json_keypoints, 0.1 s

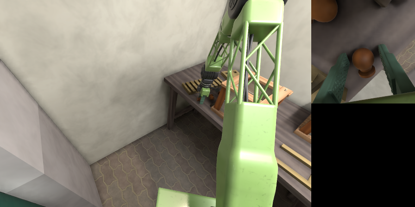R 798 14 8, 0 0 -100, -100 -4 0, 51. Base. Camera 20 208 723, 69 12 -71, 17 -99 0
{"arm": {"points": [797.3, 14.5, 127.5, 833.2, 15.8, 7.6, 762.0, 12.7, 7.5]}, "base": [0.0, 0.0, 0.000]}

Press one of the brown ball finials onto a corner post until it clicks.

{"arm": {"points": [797.3, 14.5, 128.4, 833.3, 15.8, 8.5, 762.1, 12.7, 8.3]}, "base": [-0.1, 0.2, 0.000]}
